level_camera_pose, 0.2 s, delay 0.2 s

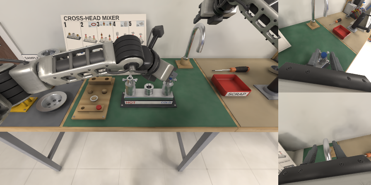R 277 135 593, 0 55 84, 100 0 -1, 50. L 107 246 360, 62 59 51, 63 0 -77, 36. Base. Head -1 44. Camera 398, 0 69 72, 100 0 0
R569534398500555584600500499050 L527562340562559551563500423036 B500500500 E500500

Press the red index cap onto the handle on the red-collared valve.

L509556341558559556570500428036
